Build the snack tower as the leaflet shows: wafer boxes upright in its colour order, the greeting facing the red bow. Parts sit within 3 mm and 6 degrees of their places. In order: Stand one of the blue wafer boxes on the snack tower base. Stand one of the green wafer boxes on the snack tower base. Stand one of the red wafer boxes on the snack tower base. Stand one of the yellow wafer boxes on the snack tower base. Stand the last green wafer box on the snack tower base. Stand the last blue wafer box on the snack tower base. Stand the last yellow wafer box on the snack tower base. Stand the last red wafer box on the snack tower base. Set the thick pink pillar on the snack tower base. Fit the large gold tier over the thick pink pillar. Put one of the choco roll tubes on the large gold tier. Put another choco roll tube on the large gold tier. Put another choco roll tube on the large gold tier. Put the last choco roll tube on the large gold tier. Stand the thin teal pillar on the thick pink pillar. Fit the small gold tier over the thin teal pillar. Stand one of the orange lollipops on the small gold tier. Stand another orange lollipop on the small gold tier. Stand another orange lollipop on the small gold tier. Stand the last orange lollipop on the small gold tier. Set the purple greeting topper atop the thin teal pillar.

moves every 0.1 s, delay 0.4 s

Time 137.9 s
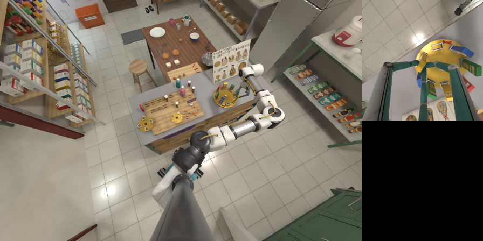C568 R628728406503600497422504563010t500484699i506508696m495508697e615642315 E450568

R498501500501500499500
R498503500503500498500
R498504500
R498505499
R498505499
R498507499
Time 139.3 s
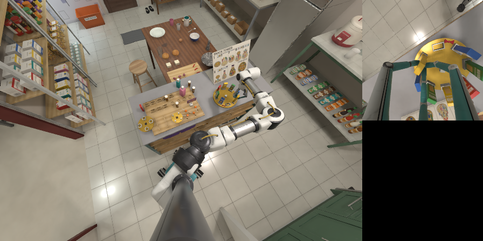C568 R627734407505600500422504563010t500483699i505507696m496507696e616643315 E450568

R499492499
R499490499
hold
R498495499
hold
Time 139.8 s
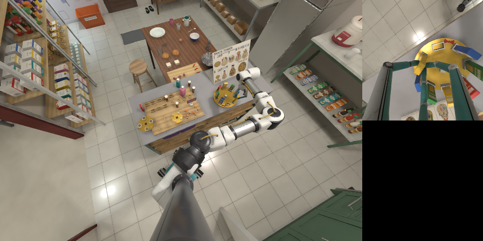C568 R627734407505600500422504563010t500483699i505507696m496507696e616643315 E450568

hold
hold
R498499499499500498500
R498500499497500496500
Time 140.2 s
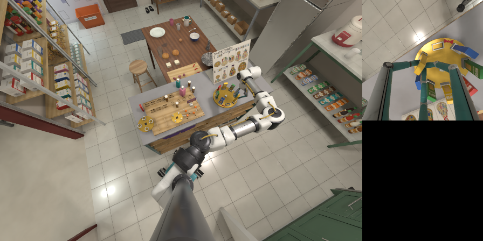C568 R627732407505600500422504563010t500483699i505507696m495507696e616642315 E450568

R497500499496500495500
R497501499496500495500
R498502499
R498503499
R499504499
